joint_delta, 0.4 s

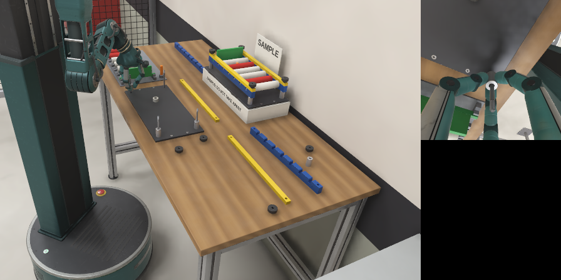R joints -104 -11 124 -34 -91 -127, 78 264 38, 1 0 -100, -73 -69 0, 12, tips 0 -14 152, 14 8 152, -12 7 152. Torso joints 710. Base. Camera 829 -926 756, -26 78 -57, 93 36 7

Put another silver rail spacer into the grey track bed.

R500495484500519514488t500506497i492495495m508495495 B500500500
